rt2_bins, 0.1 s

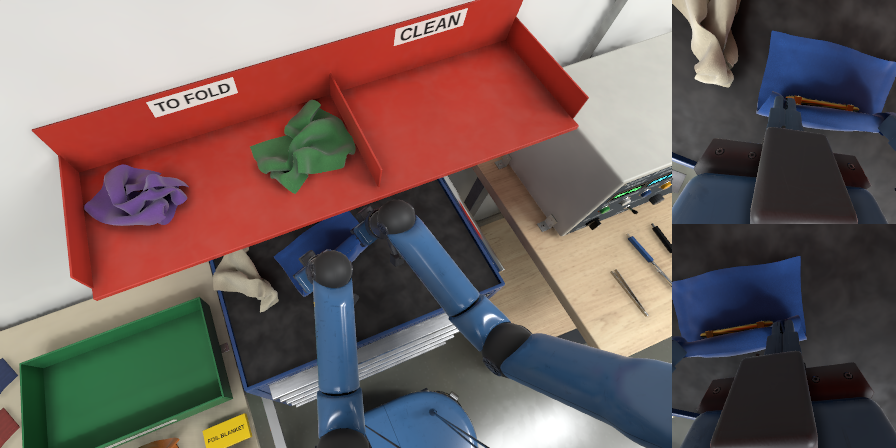R 628 -43 68, 39 14 -91, 33 -95 -1, 4. L 573 115 72, 39 14 -91, 33 -94 0, 4. Base. Camera 238 157 991, 42 -14 -90, -37 -93 -2

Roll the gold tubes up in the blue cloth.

0 128 128 128 128 128 128 184 128 128 128 128 128 128 185 128 128 128
